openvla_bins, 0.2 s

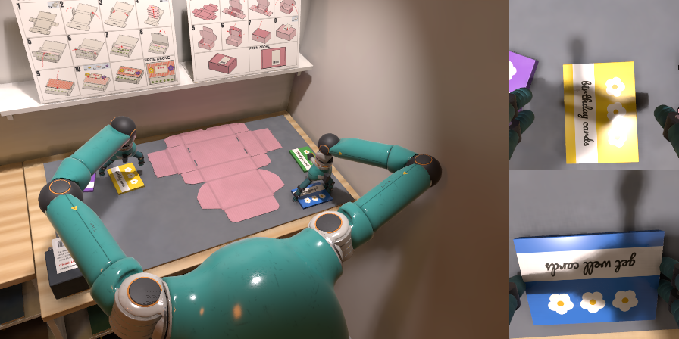R 209 85 1398, -12 70 70, 89 -23 38, 121, tips 0 -72 145, 12 66 147, -12 66 147. L -451 -11 1312, -31 46 83, 88 -20 43, 114, tips 0 66 146, 12 -65 147, -12 -65 147. Base. Camera 1024, 13 -71 -69

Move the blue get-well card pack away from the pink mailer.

128 128 128 128 128 128 255 128 125 128 128 132 127 128 132 127 128 128 128 128 128 128 231 128 128 128 128 128 128 128 128 128 128 128 128
